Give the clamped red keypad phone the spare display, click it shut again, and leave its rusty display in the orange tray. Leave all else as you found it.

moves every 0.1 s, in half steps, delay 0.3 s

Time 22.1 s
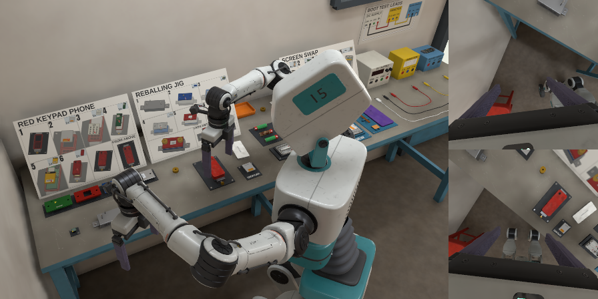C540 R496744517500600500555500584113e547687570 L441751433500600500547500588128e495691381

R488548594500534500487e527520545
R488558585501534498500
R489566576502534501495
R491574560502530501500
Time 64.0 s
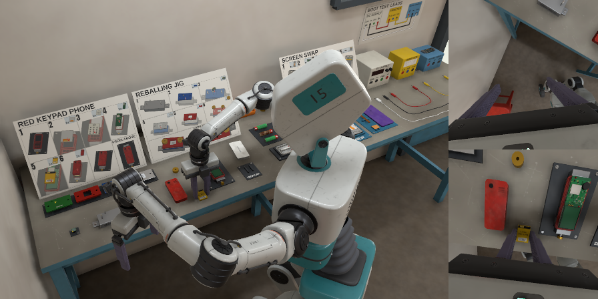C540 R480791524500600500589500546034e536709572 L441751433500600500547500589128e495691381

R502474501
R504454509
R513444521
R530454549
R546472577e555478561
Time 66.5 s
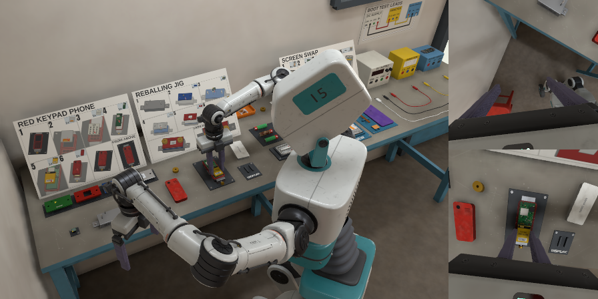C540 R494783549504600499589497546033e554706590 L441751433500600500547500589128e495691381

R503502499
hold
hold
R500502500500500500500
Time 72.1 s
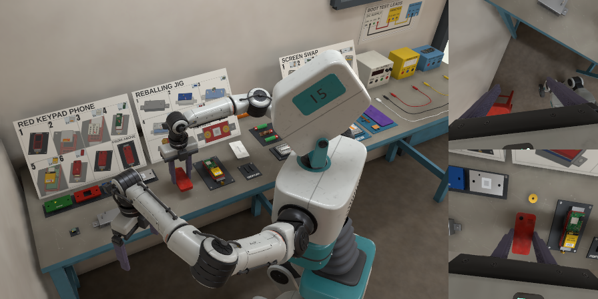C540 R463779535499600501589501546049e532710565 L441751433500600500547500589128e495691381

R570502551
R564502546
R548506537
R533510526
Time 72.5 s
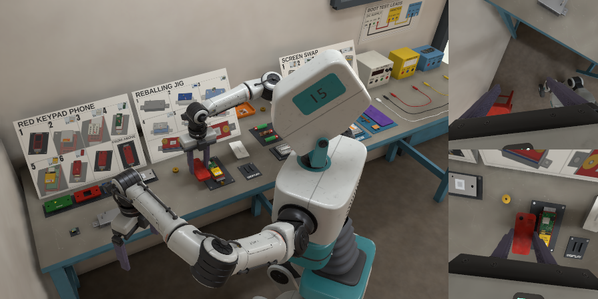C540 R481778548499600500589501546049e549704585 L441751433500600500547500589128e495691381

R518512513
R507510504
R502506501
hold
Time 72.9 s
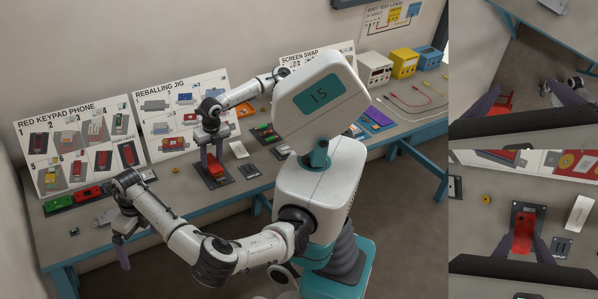C540 R490779555500600500589500546049e556705592 L441751433500600500547500589128e495691381

hold
hold
R497510501
R497518501
R500518500
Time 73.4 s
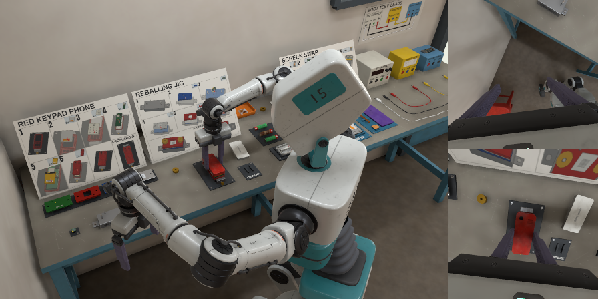C540 R491780555500600500589500546049e556705592 L441751433500600500547500589128e495691381

R500514500
R500512500
R500512500
R500514500
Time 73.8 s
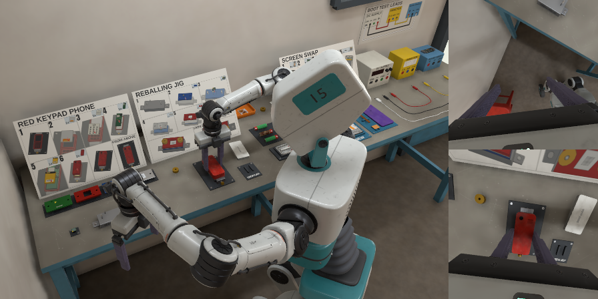C540 R490783555500600500589500546049e555707592 L441751433500600500547500589128e495691381

R500518500
R500518500
hold
R500512500
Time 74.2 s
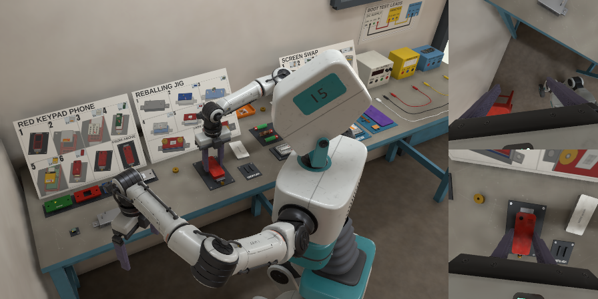C540 R490784555500600500589500546049e555707592 L441751433500600500547500588128e495691381

R500506500
R500500500
R498496499
R498494499
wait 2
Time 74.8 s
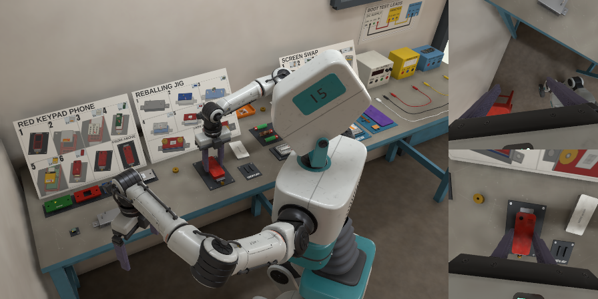C540 R491784555500600500589500546049e555707592 L441751433500600500547500589128e495691381

R498494499500500500515
hold
hold
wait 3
R502496501
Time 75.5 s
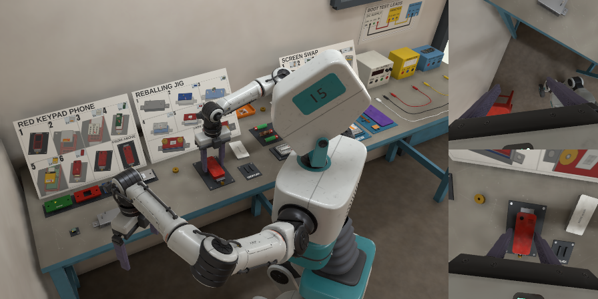C540 R490783555499600500589500546064e555707592 L441751433500600500547500589128e495691381

R502486501
R501468498500500500504e505480496
R502450497e507472492
R504434493500500500515e508470491
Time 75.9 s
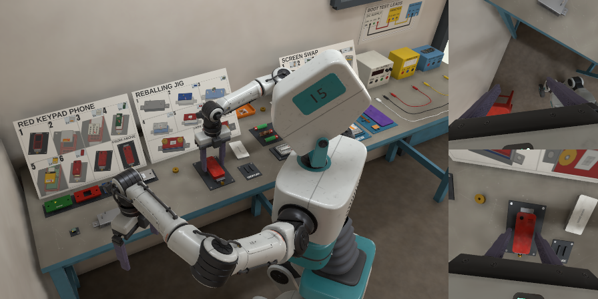C540 R490783555500600500589500546064e555707592 L441751433500600500547500589128e495691381

R507424488e507466488
R510424483500500500507
R511434481
R509452484501500498504
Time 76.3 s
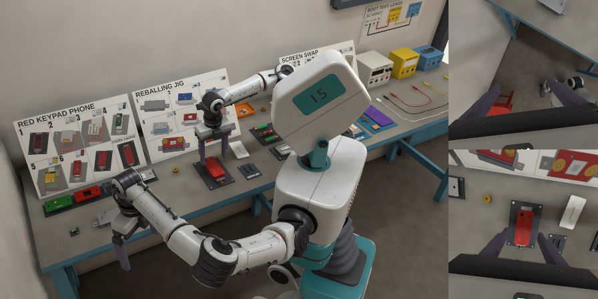C540 R491771554500600500589500546079e557702591 L441751433500600500547500589128e495691381

R505466487
R502480492
R502492497
hold
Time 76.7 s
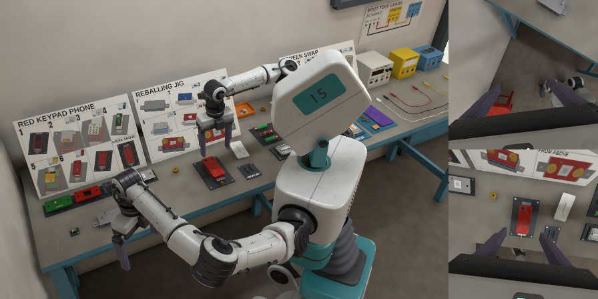C540 R493758551500600501589500546090e558695588 L441751433500600500547500589128e495691381

hold
hold
hold
hold
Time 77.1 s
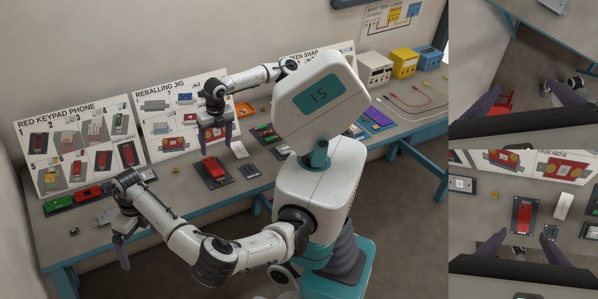C540 R493756550500600501589500546090e558694587 L441751433500600500547500589128e495691381

hold
hold
hold
hold
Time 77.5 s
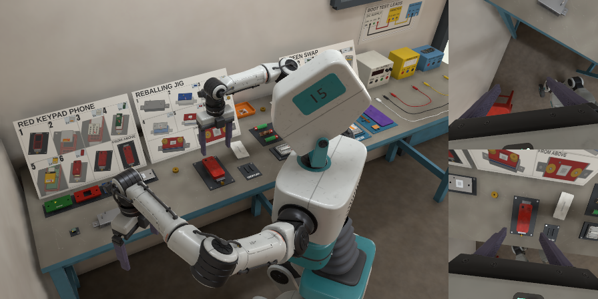C540 R493756550500600501589500546090e558694588 L441751433500600500547500589128e495691381

hold
hold
hold
hold
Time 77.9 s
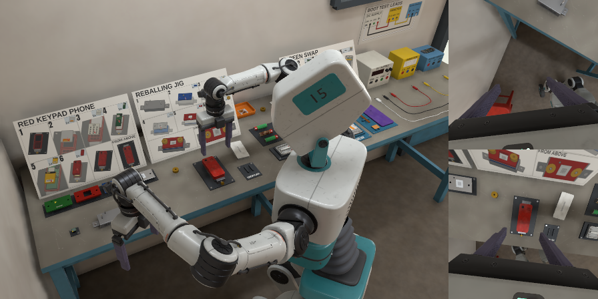C540 R493756550500600501589499546090e558694588 L441751433500600500547500589128e495691381

done
